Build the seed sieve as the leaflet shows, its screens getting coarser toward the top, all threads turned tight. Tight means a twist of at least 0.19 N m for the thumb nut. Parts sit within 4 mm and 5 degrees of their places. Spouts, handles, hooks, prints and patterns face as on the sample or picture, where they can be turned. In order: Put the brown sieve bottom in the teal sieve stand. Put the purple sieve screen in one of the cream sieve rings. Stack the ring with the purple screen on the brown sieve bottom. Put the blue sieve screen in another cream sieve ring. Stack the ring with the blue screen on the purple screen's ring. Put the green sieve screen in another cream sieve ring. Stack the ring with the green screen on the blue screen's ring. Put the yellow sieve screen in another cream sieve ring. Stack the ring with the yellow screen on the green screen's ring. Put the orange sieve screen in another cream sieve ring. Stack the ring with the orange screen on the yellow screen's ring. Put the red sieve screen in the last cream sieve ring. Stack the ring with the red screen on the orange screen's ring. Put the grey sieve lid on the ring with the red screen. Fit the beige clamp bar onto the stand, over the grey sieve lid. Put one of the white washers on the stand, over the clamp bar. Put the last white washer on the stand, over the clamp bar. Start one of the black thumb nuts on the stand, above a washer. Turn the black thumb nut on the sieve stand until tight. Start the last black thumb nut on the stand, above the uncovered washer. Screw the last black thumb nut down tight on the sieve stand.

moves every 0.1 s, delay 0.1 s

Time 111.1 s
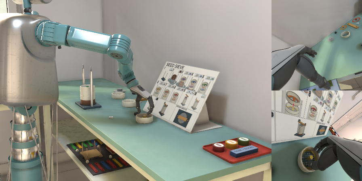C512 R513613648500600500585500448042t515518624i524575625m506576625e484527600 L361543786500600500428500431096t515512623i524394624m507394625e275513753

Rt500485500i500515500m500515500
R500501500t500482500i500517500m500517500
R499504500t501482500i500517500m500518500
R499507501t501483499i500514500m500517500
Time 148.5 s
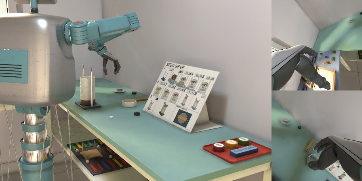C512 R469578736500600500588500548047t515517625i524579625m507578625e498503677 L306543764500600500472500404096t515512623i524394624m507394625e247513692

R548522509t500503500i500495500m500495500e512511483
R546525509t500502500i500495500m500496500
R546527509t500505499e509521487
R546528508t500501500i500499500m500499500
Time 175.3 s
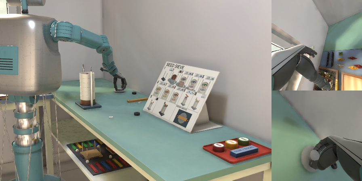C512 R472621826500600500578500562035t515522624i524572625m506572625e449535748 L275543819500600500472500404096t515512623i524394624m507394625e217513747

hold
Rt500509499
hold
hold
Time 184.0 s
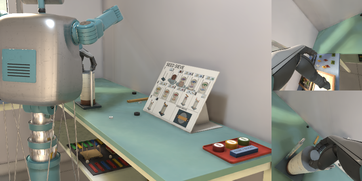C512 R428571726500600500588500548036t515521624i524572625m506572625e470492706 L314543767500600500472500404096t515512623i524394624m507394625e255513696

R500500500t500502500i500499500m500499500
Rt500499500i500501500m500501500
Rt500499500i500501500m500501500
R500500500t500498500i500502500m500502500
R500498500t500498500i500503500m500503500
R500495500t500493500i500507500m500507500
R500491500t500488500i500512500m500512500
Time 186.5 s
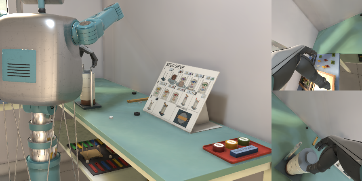C512 R428565726500600500588500548066t515506624i524587625m506587625e471488705 L314543767500600500472500404096t515512623i524394624m507394625e255513696

R506475525501493500500t500505500i500495500m500495500
R509476539500490500500t500505500i500495500m500495500e509489490
R514480548500488500500
R518484552500487500500t501500500i500499500m501500500
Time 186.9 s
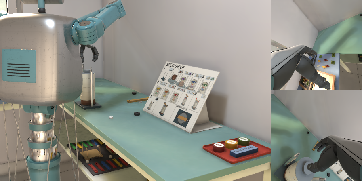C512 R431556736500600500583500556055t515511624i524581625m506581625e475484701 L314543767500600500472500404096t515512623i524394624m507394625e255513696

R521489552500486500500t500504500i500498500m500498500
R524491551501485500500t500501500i500499500m500499500e512505495
R527492550501484500500t500502500e511506496
R532492548501484500500e514509495
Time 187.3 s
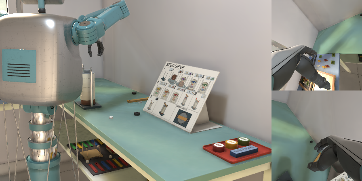C512 R439550757500600500570500571049t515515624i524578625m506579625e480485698 L314543768500600500472500404096t515512623i524394624m507394625e256514696

R538493543501483500500e517512494
R543495537501482500500e519511491
R549495527501482500500
R553496515501482500500
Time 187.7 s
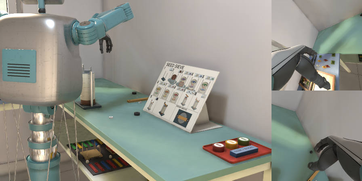C512 R457547777500600500548500588048t515515624i524578625m506578625e489490694 L314543768500600500472500404096t515512623i524394624m507394625e256514696

R556496501501482500500
R556498490501481500500e534510468
R553505481500481500500
R549513476500482500500
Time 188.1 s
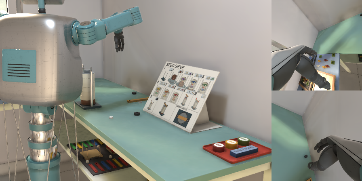C512 R480545776500600501523499597048t515515624i524578625m506578625e503495682 L314543768500600500472500404096t515512623i524394624m507394625e255513696

R543524474500482500500
R537533475500482500500
R530542478500482500500
R525548482500482500500e510525484
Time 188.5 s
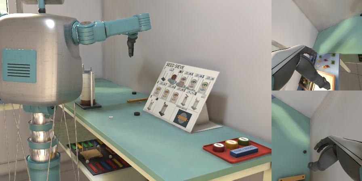C512 R495554767499600501501499600048t515515624i524578625m506578625e510502672 L314543767500600500472500404096t515512623i524394624m507394625e255513696

R519553486500483500500e505524492
R515555489500484499500e502526497
R511556491500485499500e499528503
R508556493500485499500e496530507
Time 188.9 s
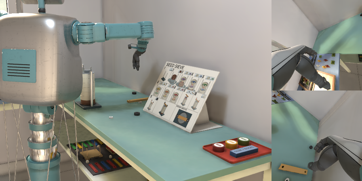C512 R504576761499600500476499597048t515515624i524578625m506578625e513513667 L314543767500600500472500404096t515512623i524394624m507394625e255513696

R505555495500486500500e492532511
R504555496500487500500e489534513
R502549498500490500500
R501541499500492499500
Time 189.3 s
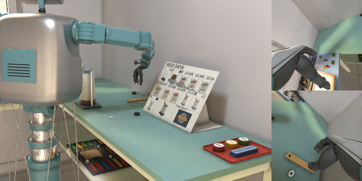C512 R507602758499600500456500590048t515515624i524578625m506578625e509530673 L314543767500600500472500404096t515512623i524394624m507394625e256514696

R501530500500494499500
R500521499500496499500
R500511500501498500500
hold
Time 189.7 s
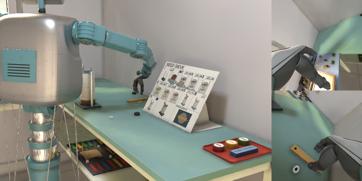C512 R507613758500600500449500586048t515515624i524578625m506578625e505537676 L314543768500600500472500404096t515512623i524394624m507394625e256514696

hold
hold
hold
R500508500499500499500t500501500i500499500m500499500
R500517500t500506500i500493500m500493500
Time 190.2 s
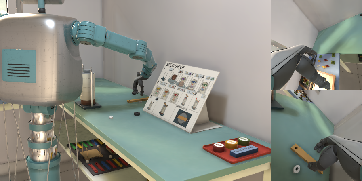C512 R507614758499600501449499586048t515515624i524578625m506578625e505537676 L314543767500600500472500404096t515512623i524394624m507394625e256514696

R499521501t500512500i500488500m500488500
R500519500t500512500i500488500m500488500
R500514500t500511500m500493500
R500509500t500504500i500495500m500495500
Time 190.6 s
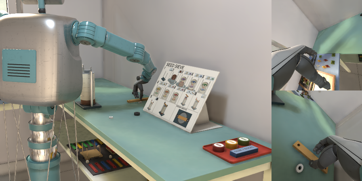C512 R507622758500600499449500586026t515525625i524567625m506567625e500542679 L314543768500600500472500404096t515512623i524394624m507394625e256514696

Rt500504500i500497500m500497500
R500502500t500503499i500498499m500498499
Rt501509497i499496498m500497498
Rt501515495i499494498m500494497
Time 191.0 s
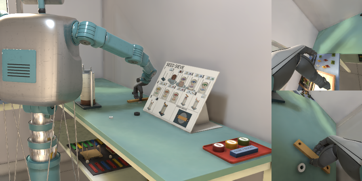C512 R507623758500600500449500586022t515527625i524564625m506564625e500543680 L314543767500600500472500404096t515512623i524394624m507394625e256514696

hold
Rt501514496i499493498m500493498
hold
hold
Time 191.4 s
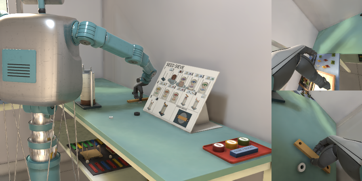C512 R507623758500600500449500586020t515529624i524564625m507564625e500543680 L314543767500600500472500404096t515512623i524394624m507394625e256514696

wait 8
R500498500
R500495500
R501489500
R500483500
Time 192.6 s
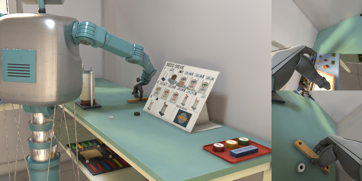C512 R507621758500600500449500586020t515529624i524564625m507564625e501542679 L314543768500600500472500404096t515512623i524394624m507394625e256514696

R500474500e513480493
R500466501500501500500
R499456501500504500500
R498448500500508500500
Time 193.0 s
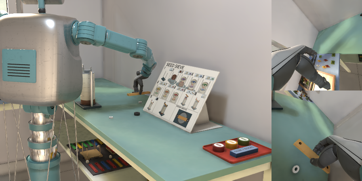C512 R507608758500600500451500587020t515529624i524564625m507564625e507532674 L314543768500600500472500404096t515512623i524394624m507394625e256513696

R498443500500511500500
R497443501500513500500e513462485
R495443502500514501500e509463487
R494442502500515501500
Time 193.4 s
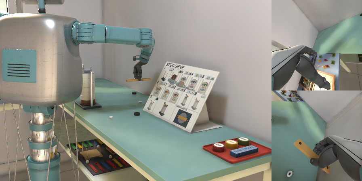C512 R505584759501600500467500594020t515529624i524564625m507564625e513517668 L314543768500600500472500404096t515512623i524394624m507394625e256514696

R492443502499516501500
R490444503499517500500
R488444504500517500500
R485445505500518500500e496472501 Le500500500
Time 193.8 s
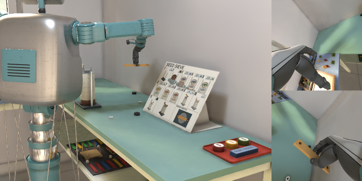C512 R502560760501600500490500600020t515529624i524564625m507564625e514506665 L314543768500600500472500404096t515512623i524394624m507394625e255513696

R479447506500518501500e492470508
R473450508500519501500
R465458510500519500500
R458466512500519500500
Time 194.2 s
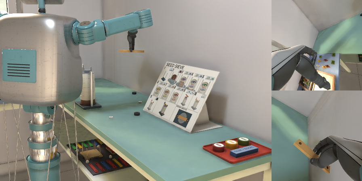C512 R493541762500600500514500599020t515529624i524564625m507564625e511496667 L314543767500600500472500404096t515512623i524394624m507394625e255513696

R451477513500519500500
R446487513500519501500e469478535
R443494508500519501500e466478533
R444500501500519500500e465481530
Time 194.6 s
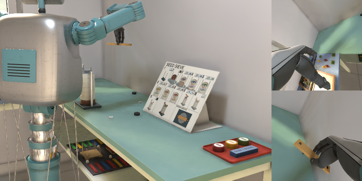C512 R472533767500600500540500592020t515529624i524564625m507564625e501487679 L314543767500600500472500404096t515512623i524394624m507394625e256513696

R448507488500518500500
R453515476500518500500
R460519467500517501500
R465522462500517501500e482494511
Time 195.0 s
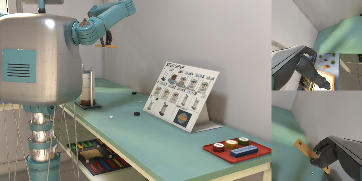C512 R449538759500600500565500576020t515529624i524564625m507564625e487480691 L314543768500600500472500404096t515512623i524394624m507394625e256513696

R469524458500516501500
R471525457499516500500
R473526457499515500500
R476525459499513500500e480502514
